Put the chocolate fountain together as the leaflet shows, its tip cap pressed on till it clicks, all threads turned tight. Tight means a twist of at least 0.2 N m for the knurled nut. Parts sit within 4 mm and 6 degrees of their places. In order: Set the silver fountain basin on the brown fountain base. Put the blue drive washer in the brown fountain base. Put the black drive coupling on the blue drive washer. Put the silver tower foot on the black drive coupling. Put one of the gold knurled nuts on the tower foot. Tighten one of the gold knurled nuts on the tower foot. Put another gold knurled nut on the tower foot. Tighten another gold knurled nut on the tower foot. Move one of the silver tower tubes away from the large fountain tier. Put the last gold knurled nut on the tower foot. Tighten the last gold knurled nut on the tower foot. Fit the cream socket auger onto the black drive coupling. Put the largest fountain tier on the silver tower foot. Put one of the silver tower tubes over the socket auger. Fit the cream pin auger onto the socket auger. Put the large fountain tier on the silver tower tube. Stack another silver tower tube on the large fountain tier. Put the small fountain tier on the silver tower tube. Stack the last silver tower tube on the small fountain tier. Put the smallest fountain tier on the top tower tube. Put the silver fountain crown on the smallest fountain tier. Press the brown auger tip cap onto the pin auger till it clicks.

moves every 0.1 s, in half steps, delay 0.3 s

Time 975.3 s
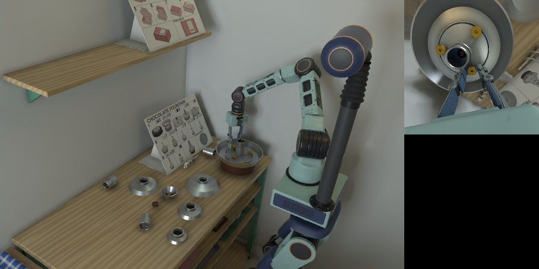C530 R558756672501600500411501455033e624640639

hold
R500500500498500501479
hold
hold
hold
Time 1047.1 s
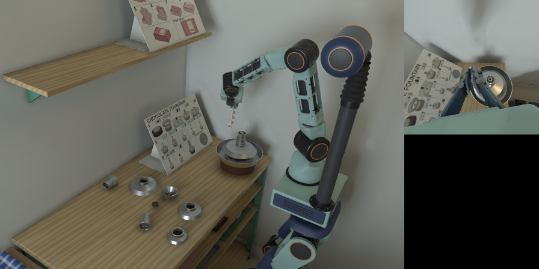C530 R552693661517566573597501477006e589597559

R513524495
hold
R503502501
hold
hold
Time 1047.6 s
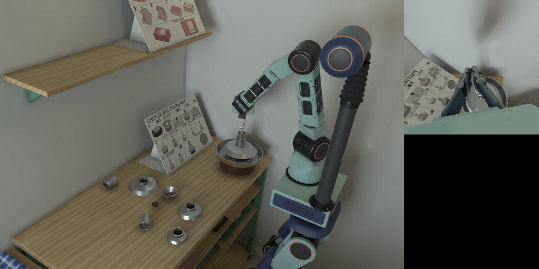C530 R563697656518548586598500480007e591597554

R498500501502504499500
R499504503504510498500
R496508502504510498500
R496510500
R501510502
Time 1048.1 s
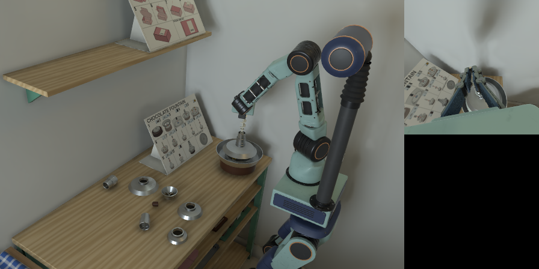C530 R564697657520548586597500477007e590597554

R502510499
R499510498
R499512498
R500500500
hold
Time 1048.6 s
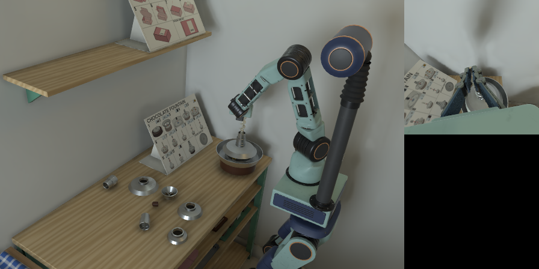C530 R563699657523546586597500474007e581601551

R502500504
hold
hold
hold
R500498500
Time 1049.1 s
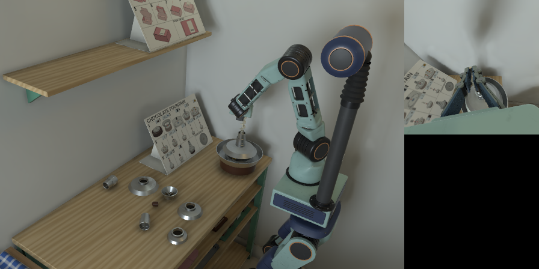C530 R563699657523547586597500474007e582600551

R500496500
R500494500
R503496501
R504500503
R502506504
R501510502
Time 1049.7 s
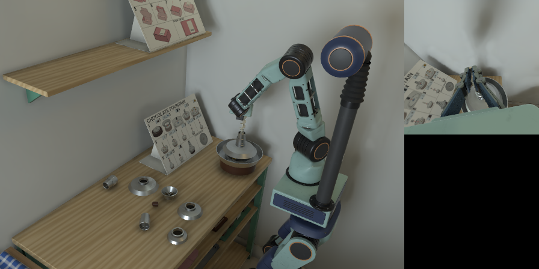C530 R563698657523547585597500474007e584600552

R500510500
R499508498
R500510500
R500510500
R500510500
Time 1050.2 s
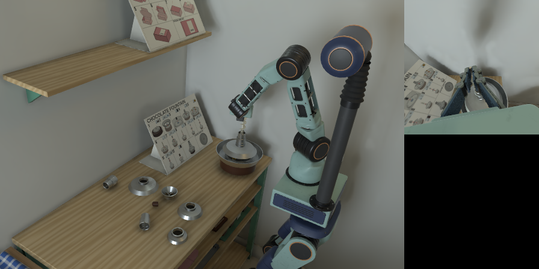C530 R564700657523546586597500474007e581601551

R500508500
R500508500
R500508500
R500500500
hold
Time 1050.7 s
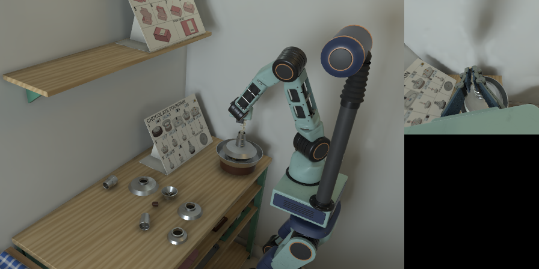C530 R564703657523546586597500474007e577602550

hold
hold
hold
hold
R500500500500500500523
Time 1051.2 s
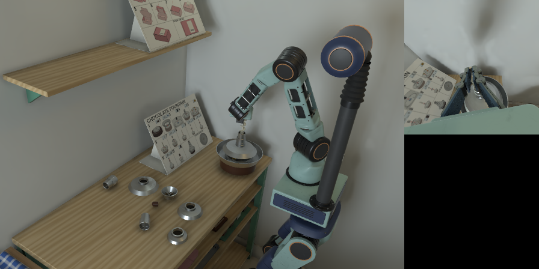C530 R564703657523547586597500474007e578602550

hold
hold
hold
hold
hold
hold
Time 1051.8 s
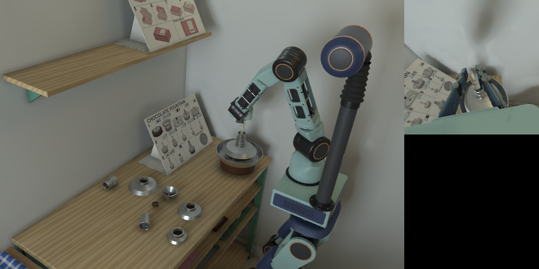C530 R564703657523546586597500474030e578602550

hold
R489490479500498500540
R472484456498496501540
R443502449496492500540
R413528457491488500534
R392542456489484501500
R391542455489482501500
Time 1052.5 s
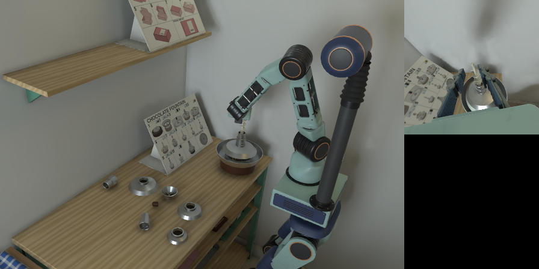C530 R557701650519548586598500478053e582601549

R393542454489482501500
R392542456488482502500
R389544456488482502500
R391546455488482502500
R396548456487482500500
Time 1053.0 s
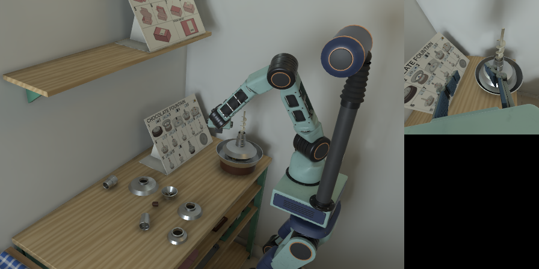C530 R528713638507556582600499493074e569608544

R397550458487480500500
R397554458488480500500
R397556458488482500500
R397558458488482500500
R403558460488482500500
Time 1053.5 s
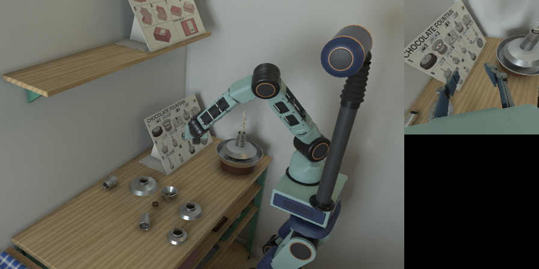C530 R499727627494565576600499509074e557618543

R403560460488482500500
R401562461488480500500
R403562460488480500500
R403564460488482500500
R412562464490484499500
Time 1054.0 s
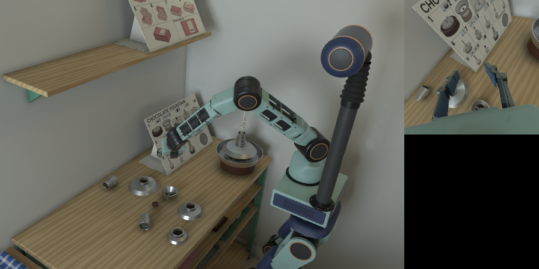C530 R475742617485572568597499523074e546629546

R425560470492484498500
R452556483496488500500
R477548492496494502500
R492528498
hold
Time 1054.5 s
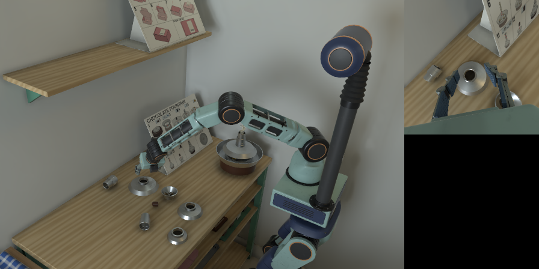C530 R451761607478579558593499537074e533649553

hold
hold
hold
R499512503
R497526504
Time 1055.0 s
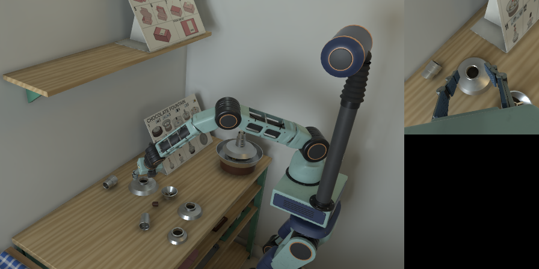C530 R450764606477579557592500538074e532652553

R497532504
R499526503
R501514502
R500504500
hold
hold
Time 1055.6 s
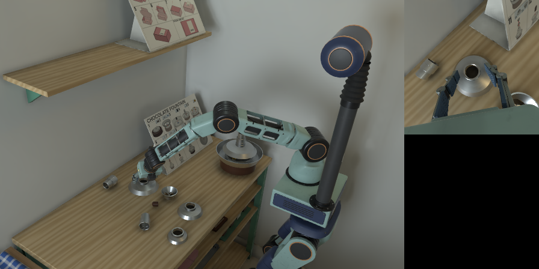C530 R449770607477579557592500538074e530656553

R500500500500500500463
hold
hold
hold
hold
hold
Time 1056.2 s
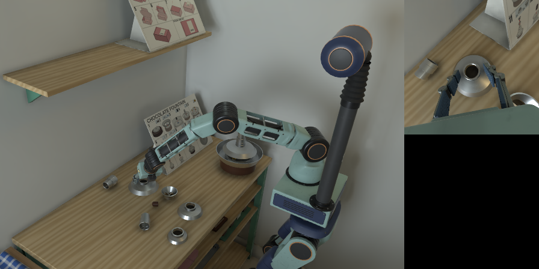C530 R449770607477579557592500538056e530657553

hold
hold
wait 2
R503472501
R509444504500504500500e515456510
R527418512500510500500
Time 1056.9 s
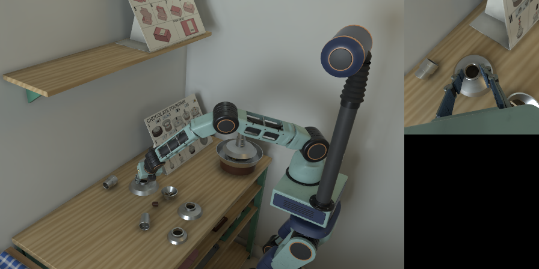C530 R449770607477579557592500538048e530657553

R547406524500518500500
R557398526500522500500
R563398527499522498500
R564400529501522497500
R562400530502524499500
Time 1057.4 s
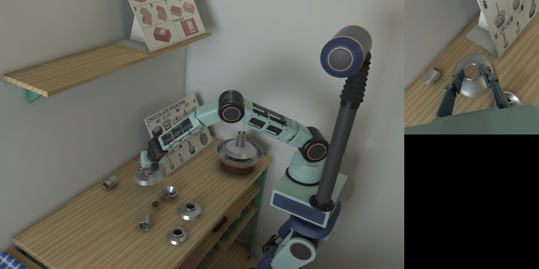C530 R457752611481579559595501530048e538639555

R561396528502524499500
R563398527499522498500
R564398529499524498500
R562398530500524500500
R562398530502524499500
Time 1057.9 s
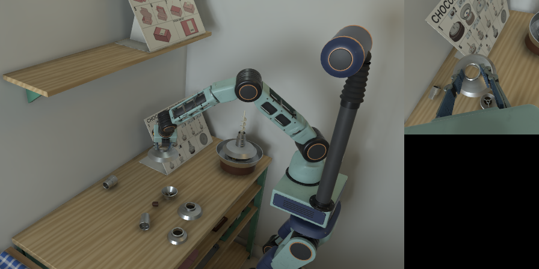C530 R474724618494579561600500510048e552620557

R565398531502524499500
R571402534502524499500
R579412537499524498500
R589428543499524498500
R598444547502526499500
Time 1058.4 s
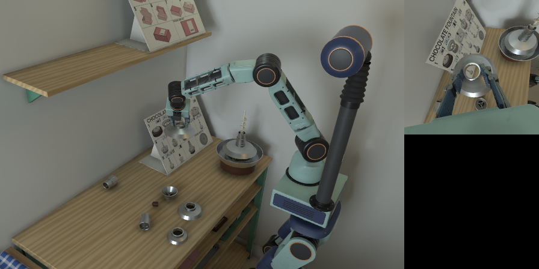C530 R489699625505579561600500491048e564610559

R604464548502526499500
R609478550501524497500
R610492552499522498500
R610498552500522500500
R610498552500524500500
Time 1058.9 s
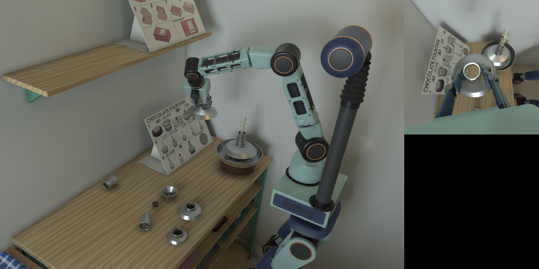C530 R517681638520579558594500466048e582600563

R609498550500522500500
R608500548501522497500
R605504547501522497500
R576528536500516500500
R544554522500508500500
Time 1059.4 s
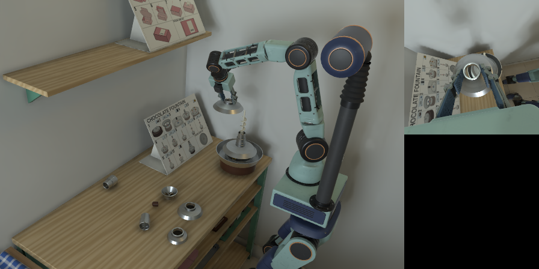C530 R548681652532579552585500448048e594596566

R518566508502504499500
R503566501
R500562500
R500552500
R499530498
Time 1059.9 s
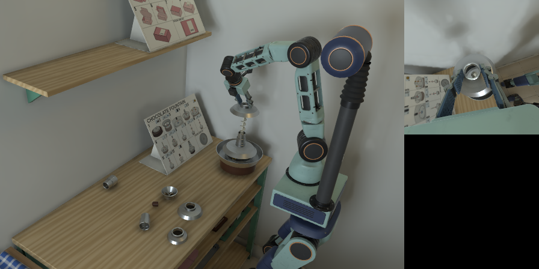C530 R563692658538579549579500439048e591597569

hold
hold
hold
R500502500
R501508502501500497500
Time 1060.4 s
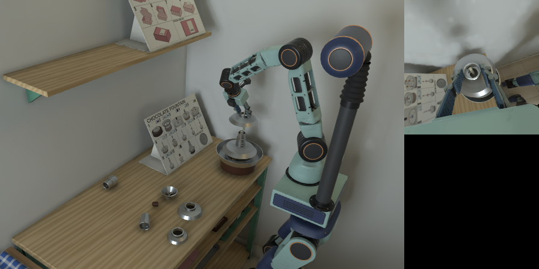C530 R563701658538579549579500439048e587599570

R501524502
R498538501
R500544500
R500546500
R499548498
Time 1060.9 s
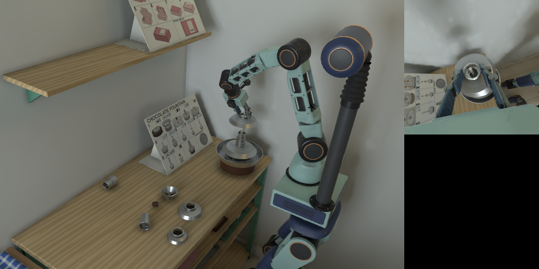C530 R563704658538578549579499439048e585600570

R499548498
R500544500
R502538499
R502522499
hold
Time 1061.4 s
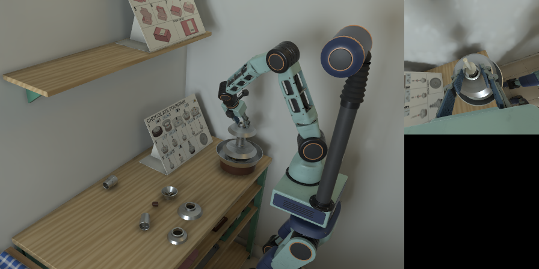C530 R563718658539578549579499439048e574605572

hold
hold
R500500500
R500502500
R500506500
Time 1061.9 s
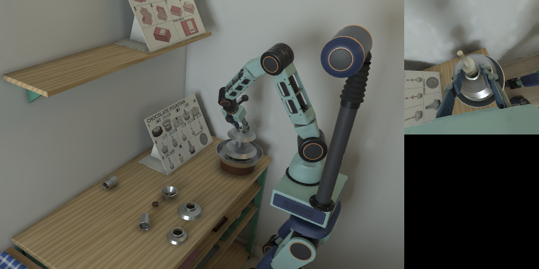C530 R563722658538578549579499439048e572606573

R500508500
R500508500
R500508500
R499510498
R499510498
R500510500
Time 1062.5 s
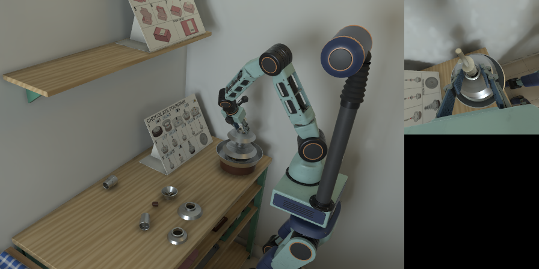C530 R563724658538578549579499439048e571607573

R500508500
R500510500
R500510500
R500510500
R500508500
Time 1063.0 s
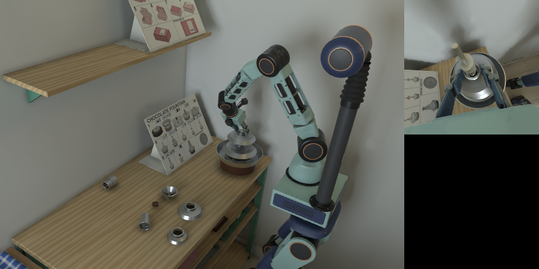C530 R563727658538578549579499439048e568608574

R500508500
R500510500
R499510498
R499508498
R500508500
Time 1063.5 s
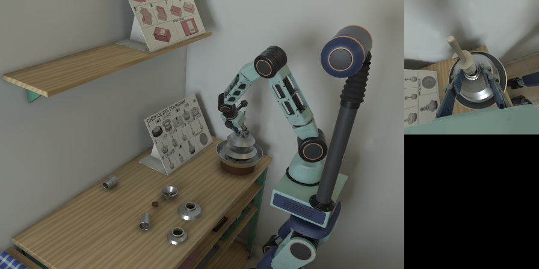C530 R563730658538578549579499439048e566610574

R500506500
R500500500
hold
hold
hold
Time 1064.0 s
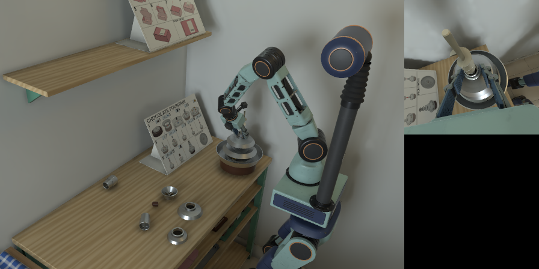C530 R563731658538578549579500439048e566610574

hold
hold
R500500500500500500526
hold
hold
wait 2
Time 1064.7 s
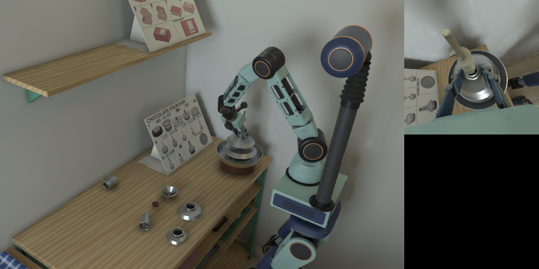C530 R563731658538578549579500439055e566610574

hold
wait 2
R486486483497498504500
R468476463494496506500
R446486438487492509500
R425502420478488514500
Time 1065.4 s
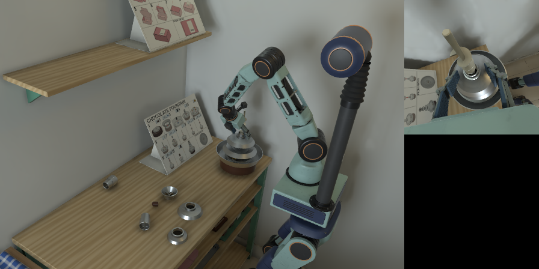C530 R561730657537579549580500439074e567609573

R415510412473484517500
R414512408471484518500
R413512406468484517500
R413512406468482517500
R413514406467482515500
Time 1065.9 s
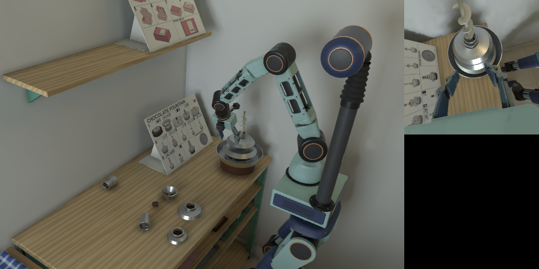C530 R542730636521591536586500449074e575604571

R413514406467484515500
R413518406466484514500
R414520408468484513500
R413522406466482514500
R414524410466482512500
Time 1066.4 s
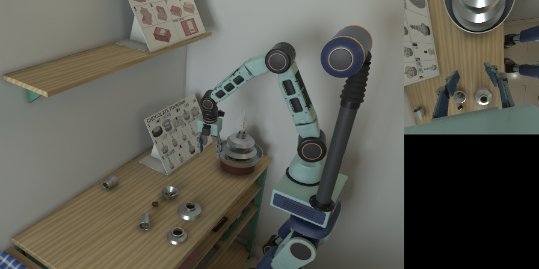C530 R519734611505599511593500463074e574605574

R414528410466484509500
R414530408466484509500e451548545
R416532409466484509500
R418534412465484507500
R416536409464484506500
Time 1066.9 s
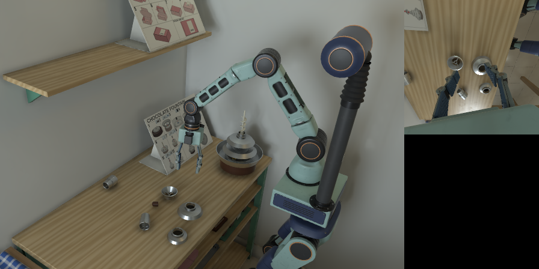C530 R495740585497598481598499479074e562615582

R416536409464484506500
R416536409464484506500
R417538411464484506500
R424538419468486504500
R433542427471488502500
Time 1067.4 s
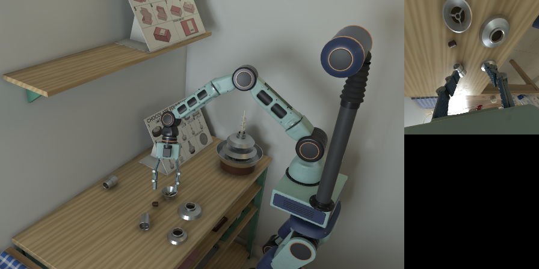C530 R472749561498587450600499495074e545637590

R455548451480492502500
R480548477489498501500
R494530494
hold
hold
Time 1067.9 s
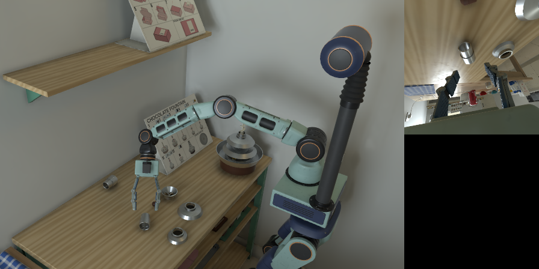C530 R458759546503575434600500505074e533662589

hold
R500520496500498500496
R501538493
R499544494500498500500
R499538498
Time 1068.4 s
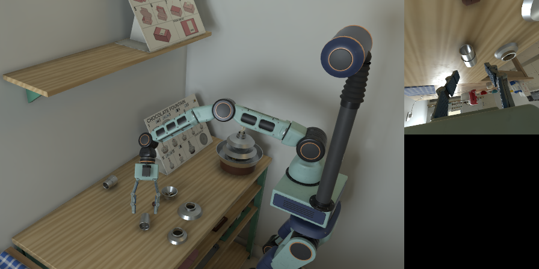C530 R458763545503574433600500505072e532667589

R502536499
R500532500
R500520500
hold
hold
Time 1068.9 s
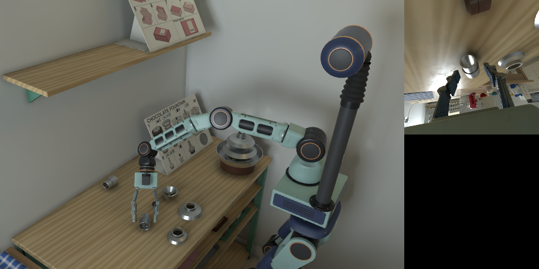C530 R458773544504574433600500506070e531676588

R498500501500500500463
hold
hold
hold
hold
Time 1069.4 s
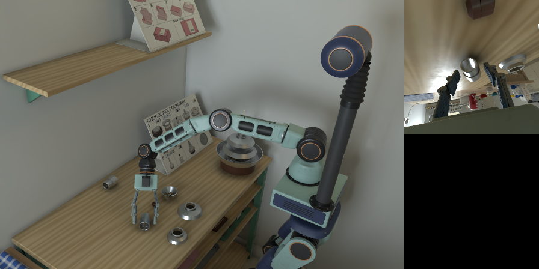C530 R458774544503574433600500506064e530677588

hold
hold
hold
hold
hold
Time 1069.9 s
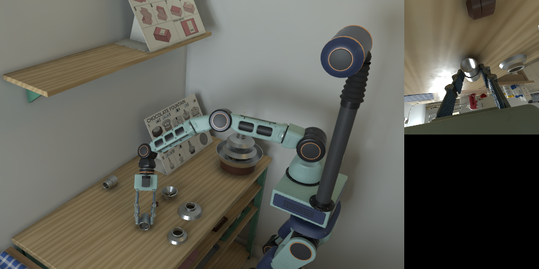C530 R458774544503574433600500506045e530677588

R504474503503500501500
R510448510505502502500
R531432536514508501500
R554436562524512498500
R566434576529512498500
R570434578531512499500
R570434578532514496500
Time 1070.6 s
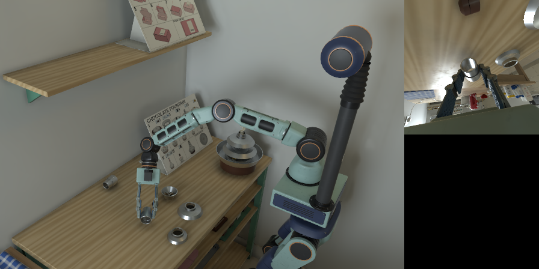C530 R462764549500579439600501501045e537654591

R569434576531514494500
R569434576531512494500
R569434576533512493500
R569434576532514492500
R569436576532514492500
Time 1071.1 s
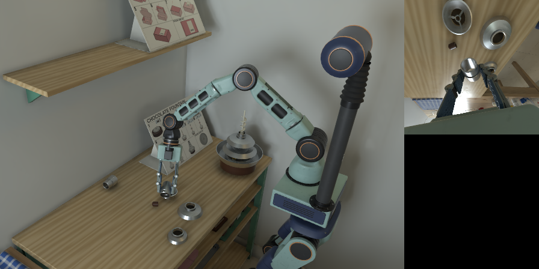C530 R481746570494593464599501488045e555622585

R569438576532514492500e561450467
R569438576531514490500
R569438581530514488500
R571440580530514488500
R572442582530514488500
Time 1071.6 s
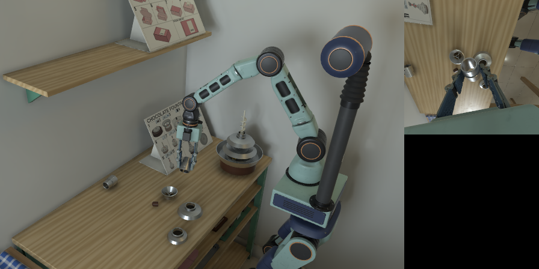C530 R499730589496600491597502476045e569608576

R574444581532514487500
R573444583532516487500
R573448583531516485500
R574448585530514484500
R575448584530514484500
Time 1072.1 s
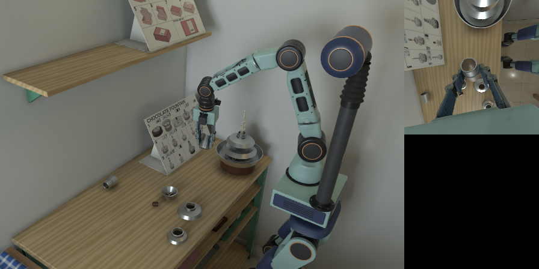C530 R521713613507598521593501463045e587599568

R575448584530516484500
R576448586530516484500
R574448585529514482500
R575448584528516480500
R574452582528516480500
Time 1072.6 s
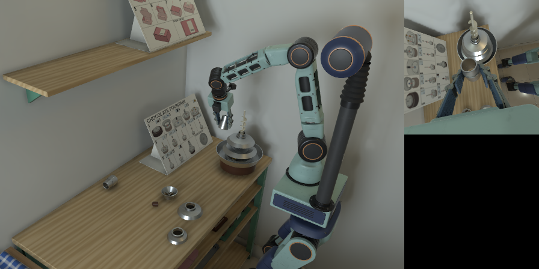C530 R542699635524587543587501450045e593597567

R567464577526514481500
R545504553518508488500
R522542529511504492500
R506558511
R499552503
